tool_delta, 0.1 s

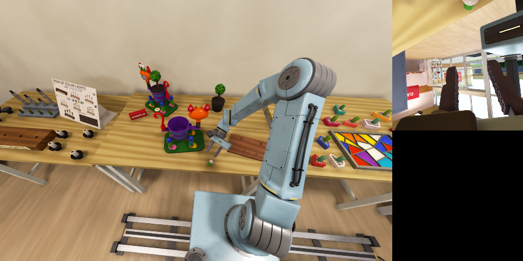R 68 583 345, -50 67 -55, 78 8 -61, 36. Base. Camera 695, 0 78 63, 100 0 0

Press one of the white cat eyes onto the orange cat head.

R532504525504498514500 B500500500
